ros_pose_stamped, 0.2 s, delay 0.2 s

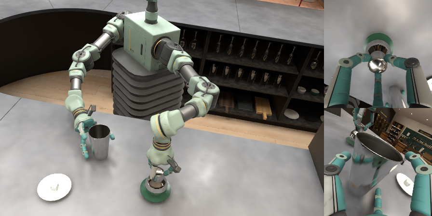R 535 383 83, 8 99 -14, 99 -9 -5, 135, tips 0 -76 147, 65 38 147, -65 38 147. L 415 655 107, -1 0 -100, 87 50 -1, 38, tips 0 26 146, 23 -14 145, -24 -14 146. Camera 864 1154 942, -51 -60 -62, -80 59 10
right_pose: {position: {x: 0.5349, y: 0.3825, z: 0.0827}, orientation: {x: -0.569, y: -0.497, z: -0.469, w: 0.457}}
right_gripper: {position: 0.1348}
right_thumb: {thumb_x: 0.0000, thumb_y: -0.0757, thumb_z: 0.1469}
right_index: {index_x: 0.0649, index_y: 0.0380, index_z: 0.1468}
right_middle: {middle_x: -0.0649, middle_y: 0.0383, middle_z: 0.1467}
left_pose: {position: {x: 0.4148, y: 0.6546, z: 0.1069}, orientation: {x: -0.500, y: -0.866, z: 0.001, w: 0.006}}
left_gripper: {position: 0.0380}
left_thumb: {thumb_x: 0.0000, thumb_y: 0.0261, thumb_z: 0.1455}
left_index: {index_x: 0.0232, index_y: -0.0138, index_z: 0.1454}
left_middle: {middle_x: -0.0242, middle_y: -0.0139, middle_z: 0.1456}

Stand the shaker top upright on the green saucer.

right_pose: {position: {x: 0.5349, y: 0.3823, z: 0.0828}, orientation: {x: -0.569, y: -0.497, z: -0.469, w: 0.457}}
right_gripper: {position: 0.1351}
right_thumb: {thumb_x: 0.0000, thumb_y: -0.0759, thumb_z: 0.1466}
right_index: {index_x: 0.0650, index_y: 0.0379, index_z: 0.1469}
right_middle: {middle_x: -0.0639, middle_y: 0.0380, middle_z: 0.1464}
left_pose: {position: {x: 0.4162, y: 0.6546, z: 0.0998}, orientation: {x: -0.500, y: -0.866, z: 0.001, w: 0.006}}
left_gripper: {position: 0.0236}
left_thumb: {thumb_x: 0.0000, thumb_y: -0.0047, thumb_z: 0.1286}
left_index: {index_x: -0.0139, index_y: 0.0088, index_z: 0.1184}
left_middle: {middle_x: 0.0139, middle_y: 0.0080, middle_z: 0.1186}
